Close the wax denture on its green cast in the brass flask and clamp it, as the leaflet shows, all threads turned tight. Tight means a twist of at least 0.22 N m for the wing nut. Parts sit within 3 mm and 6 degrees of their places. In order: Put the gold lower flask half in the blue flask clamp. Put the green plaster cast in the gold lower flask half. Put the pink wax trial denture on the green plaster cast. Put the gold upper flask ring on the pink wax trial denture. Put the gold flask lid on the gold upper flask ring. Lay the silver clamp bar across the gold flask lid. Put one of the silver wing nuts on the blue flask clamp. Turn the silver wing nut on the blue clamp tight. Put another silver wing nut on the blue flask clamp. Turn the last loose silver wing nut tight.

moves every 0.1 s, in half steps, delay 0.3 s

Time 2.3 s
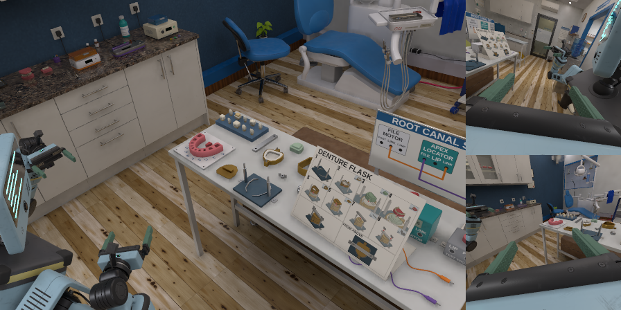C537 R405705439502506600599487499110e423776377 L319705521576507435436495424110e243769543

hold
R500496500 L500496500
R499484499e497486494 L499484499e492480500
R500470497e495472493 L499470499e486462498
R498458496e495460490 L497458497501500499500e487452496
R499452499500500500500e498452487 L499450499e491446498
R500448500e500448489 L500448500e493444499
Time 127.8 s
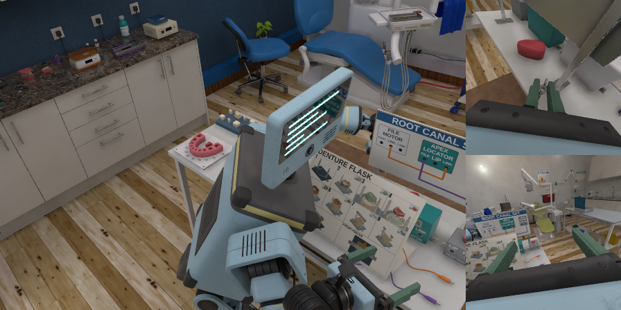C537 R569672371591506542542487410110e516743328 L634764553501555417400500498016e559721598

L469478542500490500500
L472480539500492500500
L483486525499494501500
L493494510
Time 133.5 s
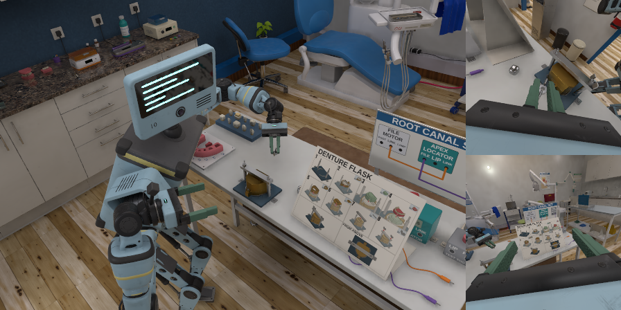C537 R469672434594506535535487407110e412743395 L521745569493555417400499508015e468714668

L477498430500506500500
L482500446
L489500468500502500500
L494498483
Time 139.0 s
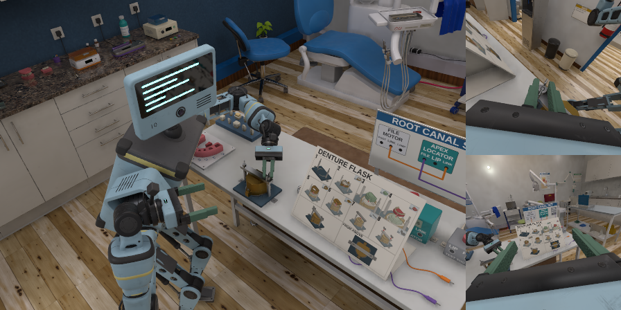C537 R469672434594506535535487407110e412743395 L511748536486546412401499515025e485720654

hold
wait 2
L500500500503498500500
L501500499510490501500
L503500500517480502500
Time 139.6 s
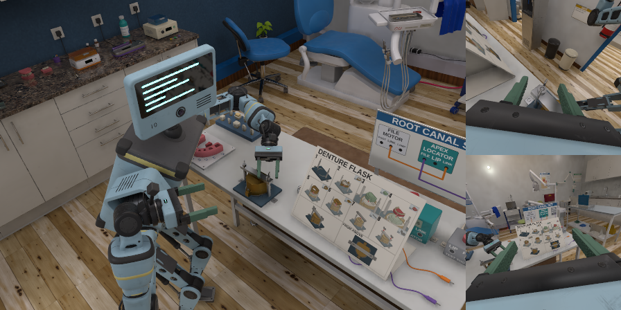C537 R469672434594506535535487407110e412743395 L511748536486546412401499515060e485720654

L503500500521476503500
L504500501524472503500
L503502503526472505500
L501500501524472506500
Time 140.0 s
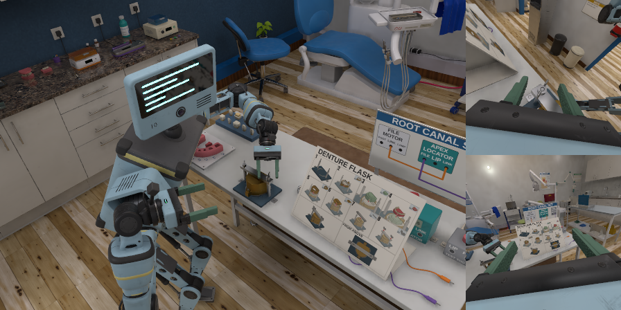C537 R469672434594506535535487407110e412743395 L511748536494554416400497505060e486716654

L501500501524472506500
L501500501526470507500
L501502501524470509500
L501500501524472509500e520460467
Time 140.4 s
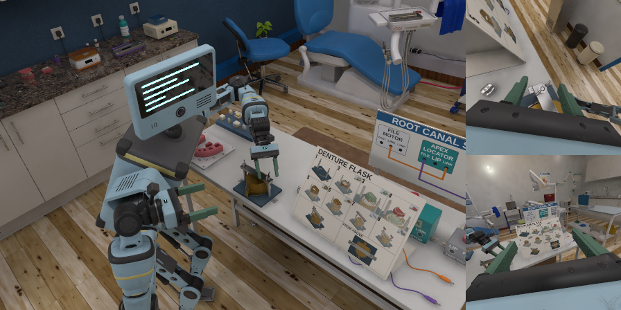C537 R469672434594506535535487407110e412743395 L511748536508569428402494484060e488705651

L500500503523472510500
L500500503523472510500
L499502501522472512500
L499502501522472512500
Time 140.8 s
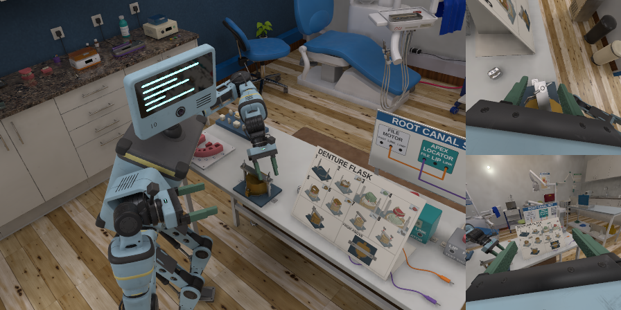C537 R469672434594506535535487407110e412743395 L512748537517581445408494462060e493697644

L500502503523474513500e515466454
L499500504522474515500
L497500503521472516500
L497500503519472515500
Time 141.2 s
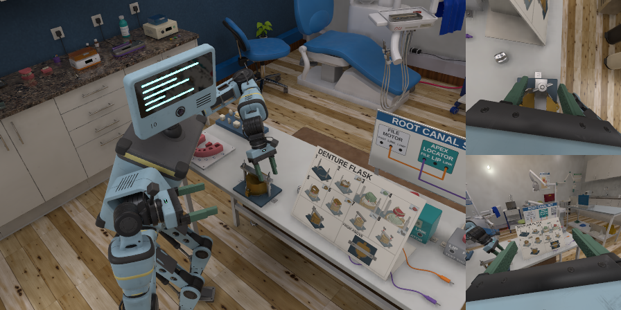C537 R469672434594506535535487407110e412743395 L511749537519591463419494442060e497691635

L497502503519472515500
L499502501519472518500
L499502501516474518500
L497500500515476516500
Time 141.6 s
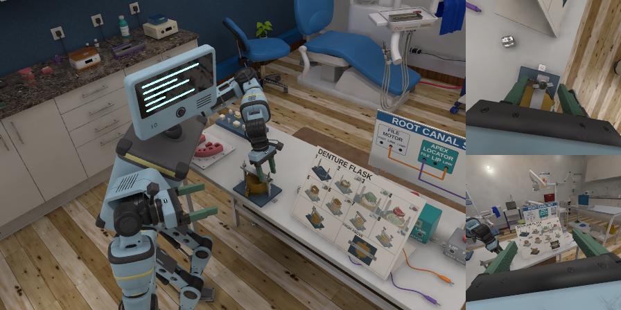C537 R469672434594506535535487407110e412743395 L511749538514597481433496426060e499685625

L496500502513480512500
L499500501510484509500
L500500500506492505500
L500502500503498503500
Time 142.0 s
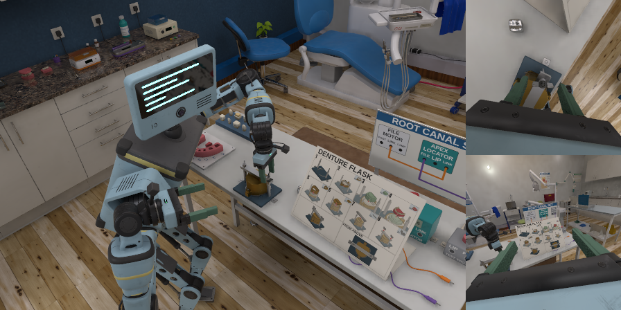C537 R469672434594506535535487407110e412743395 L511750538504600496449498414060e501683617

hold
hold
hold
L501504501500494500500e499494499
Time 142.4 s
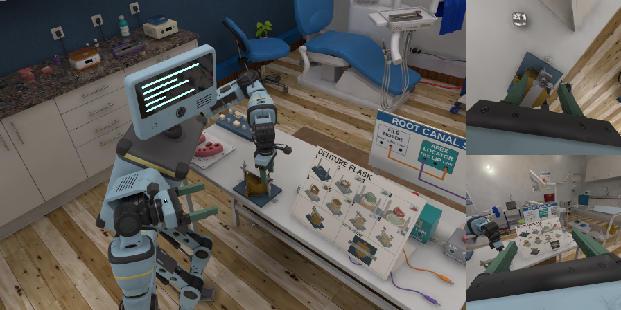C537 R469672434594506535535487407110e412743395 L511750539500600500454500411060e502683614

L504506501500490500500
hold
hold
L500500500
hold
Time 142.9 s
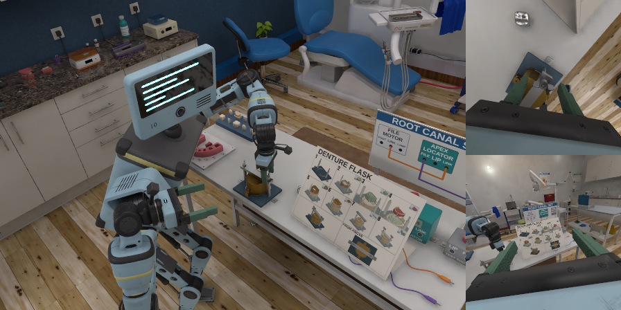C537 R469672434594506535535487407110e412743395 L511751539500600500458500409060e502682614

L500500500500500500460
L500500500500500500460
L500500500500500500460
L500500500500500500460
L500500500500500500490
L500500500500500500490
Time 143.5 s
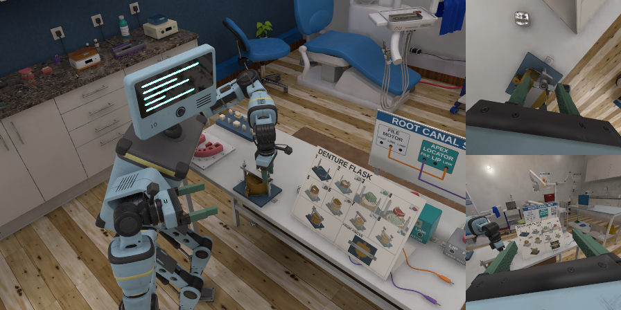C537 R469672434594506535535487407110e412743395 L511751539500600500458500409043e502682614

L500500500500500500490
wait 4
L500500500500544500500
L500500500500588500500
L500500500500602500500
L500500500501602501500e504516504
L499500501501604501500
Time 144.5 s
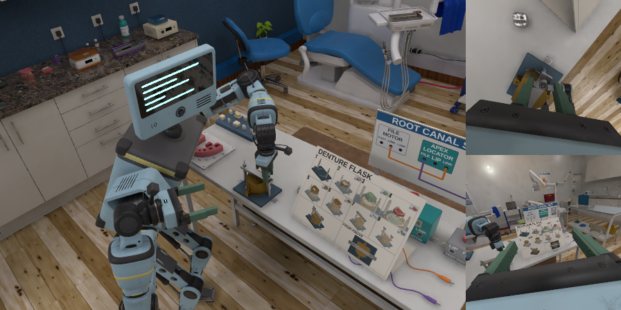C537 R469672434594506535535487407110e412743395 L511751539500600500447500415039e502683614

L499502501501604501500e503512503
L499502501501604501500
L499502501501604501500
L499502501501604501500
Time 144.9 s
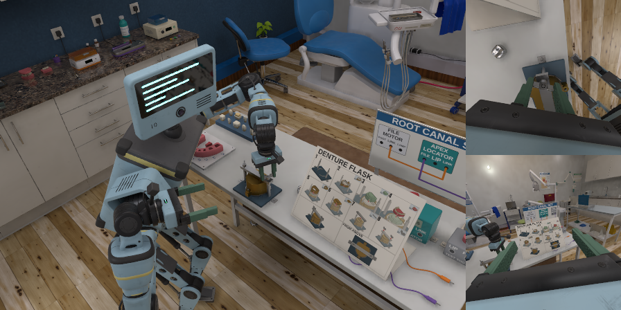C537 R469672434594506535535487407110e412743395 L511751539500600499403500478039e503687615

L499502501503604500500e503510500
L499502501503604500500
L500502500503604500500
L500502500501604501500
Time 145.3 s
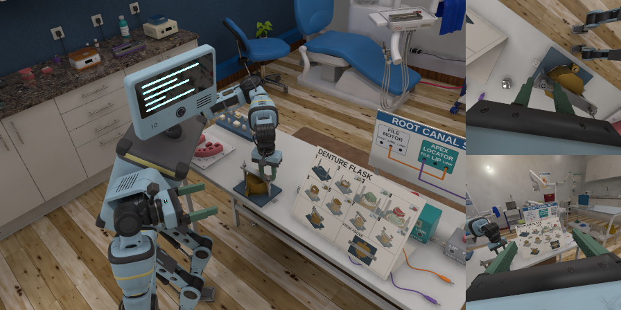C537 R469672434594506535535487407110e412743395 L511751539500600499415501553039e504691615

L499502501501604501500e503512497
L499502501503604500500
L499502501503596500500
L500502500503560500500
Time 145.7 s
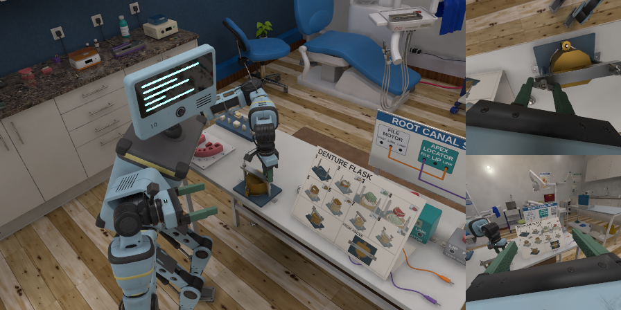C537 R469672434594506535535487407110e412743395 L511751539500600499478501597039e505694616

L500502500503522500500
hold
hold
L499502501501500501513
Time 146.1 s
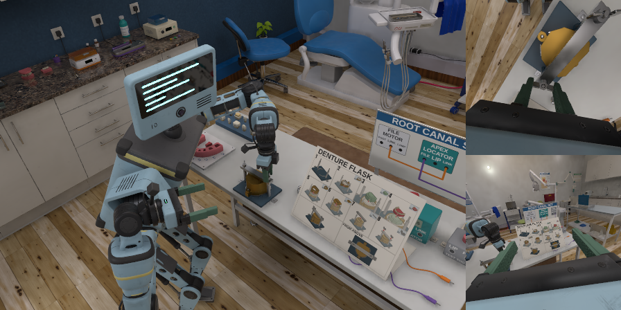C537 R469672434594506535535487407110e412743395 L511751539500600499541501591039e505696616

hold
hold
L500498500501500499500
hold
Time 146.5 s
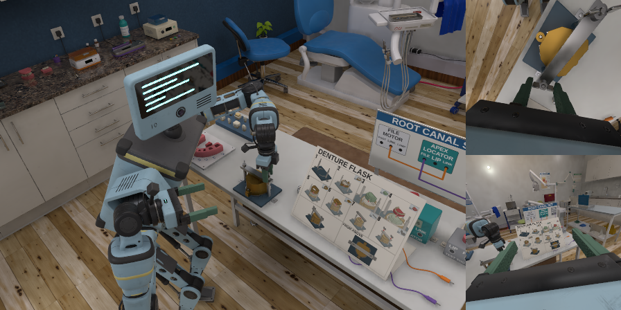C537 R469672434594506535535487407110e412743395 L511751539500600499542501591049e505697616

hold
L497500503500498500500
L476500511500490500500e496492513
L459500524500480500500e490486526
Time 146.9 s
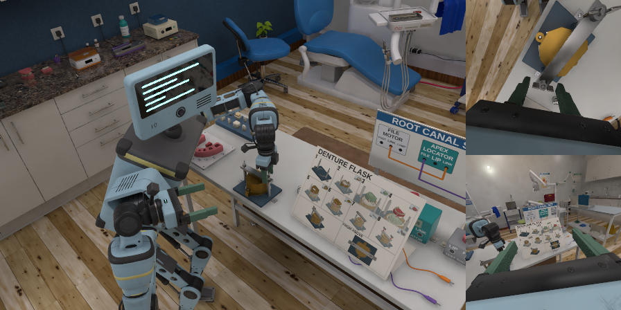C537 R469672434594506535535487407110e412743395 L511751539500600500542500591052e505696616

L475500539500476500500
L504502549500474500500
L518500546499474501500
L520500537499476501500
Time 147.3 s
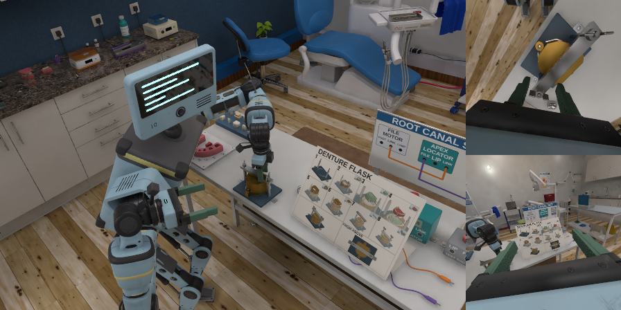C537 R469672434594506535535487407110e412743395 L506751543500600500533500594052e504695618

L522500520500476500500
L529500504500476500500
L532502497500476500500
L532502494500476500500
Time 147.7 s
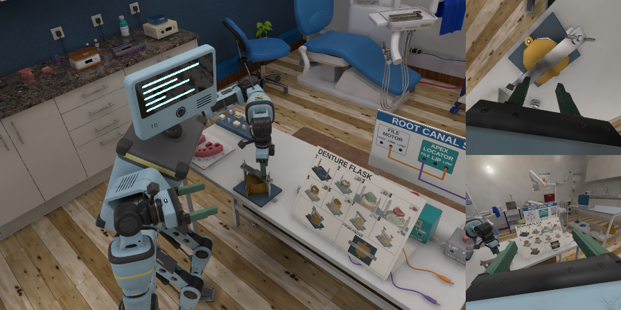C537 R469672434594506535535487407110e412743395 L509751552500600499515501599052e501696628

L525500482500476500500
L511500467500474500500
L497500459501474499500
L486500460501476499500e508484464
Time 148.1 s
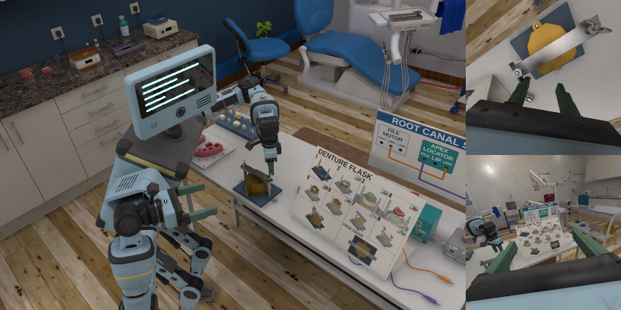C537 R469672434594506535535487407110e412743395 L516751551500600499496501600052e502696627

L472500469499476499500e505488477
L462500479497476500500e501492490
L456500486499476501500
L453500489500476500500
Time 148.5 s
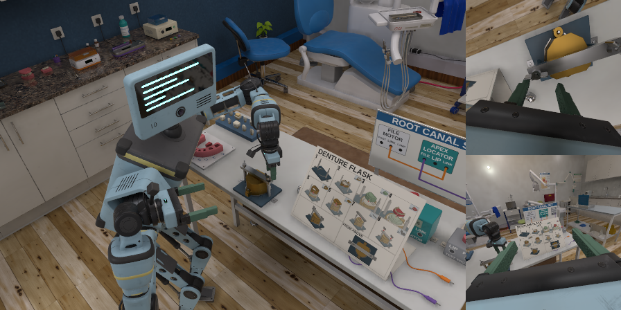C537 R469672434594506535535487407110e412743395 L514751543500600500477500597052e504694619

L458500505500476500500
L466500523500476500500
L479500535500476500500
L490500537500476500500
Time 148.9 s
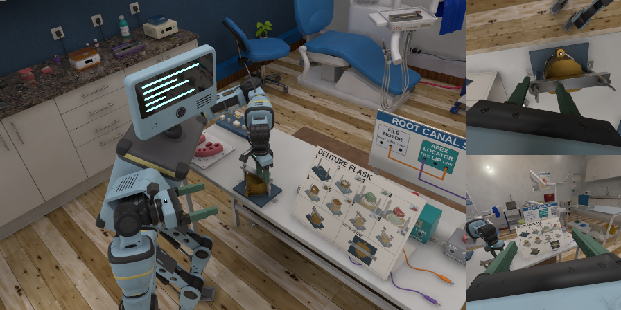C537 R469672434594506535535487407110e412743395 L505751540500600500459500591052e504693617

L507500531499476501500
L519500523499476501500
L528502520501476501500
L530502517503474500500
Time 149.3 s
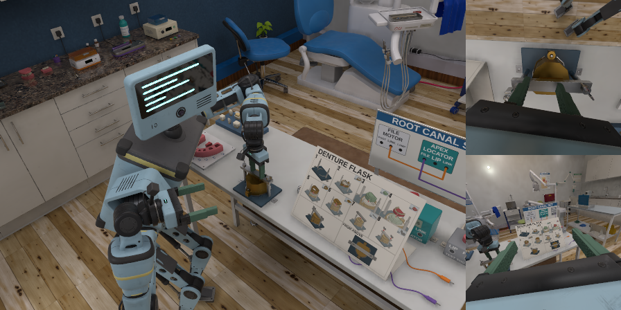C537 R469672434594506535535487407110e412743395 L501751547500600499443501582052e502692623

L533500500500474500500
L532498480500476500500e506492481
L524500465500476500500
L512500457500476497500
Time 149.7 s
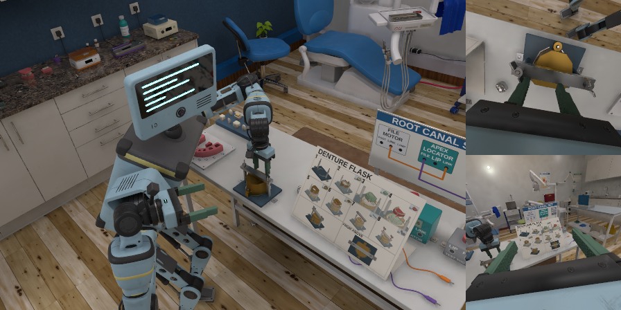C537 R469672434594506535535487407110e412743395 L507751551500600500429500570052e501693627

L495502458499476499500
L483500460499476499500
L474500460500476500500
L470500462500476500500
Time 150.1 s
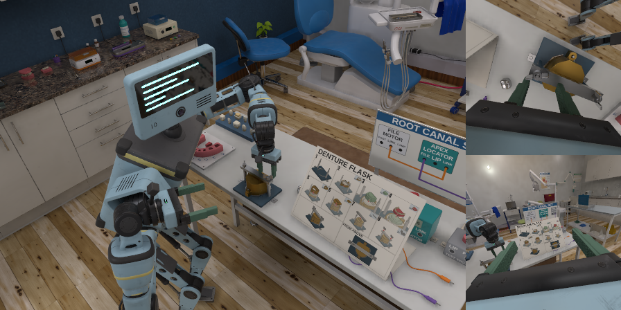C537 R469672434594506535535487407110e412743395 L511751543500600500417500556052e503692621

L465500479500476500500
L459500498500476500500
L462500514500476500500e493484510
L471500522499476501500
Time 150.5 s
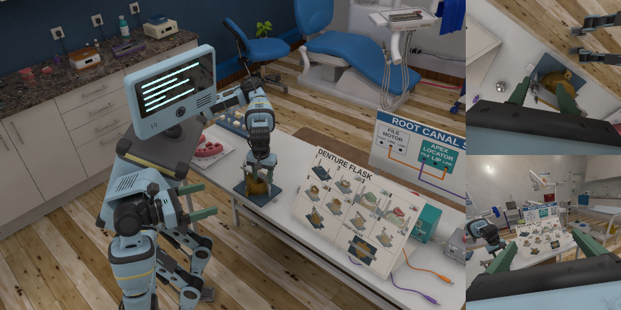C537 R469672434594506535535487407110e412743395 L505752535500600500408500540052e505690613

L487500529499474501500
L501500531500474500500
L511500532500476500500
L515500530500476500500
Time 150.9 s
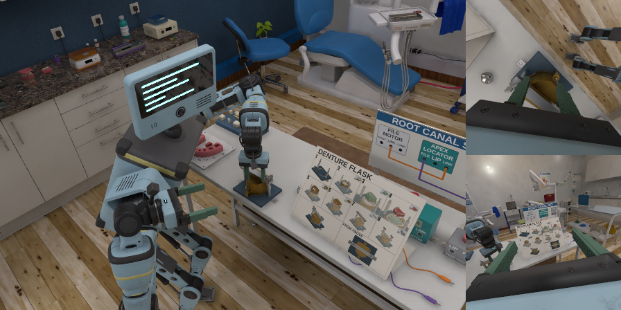C537 R469672434594506535535487407110e412743395 L498752538499600499402500522052e504688614

L525500520500476500500
L537500504501476499500
L539500487501474499500
L536500473500474500500
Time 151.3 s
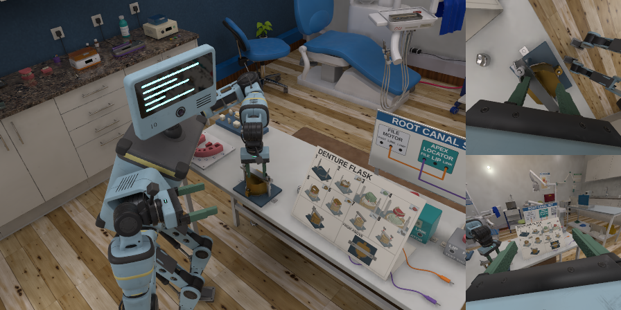C537 R469672434594506535535487407110e412743395 L500752545500600499400500503052e502688621

L525500464500476500500
L514500458500476500500
L507500454499476499500e506488452
L498500452499476499500
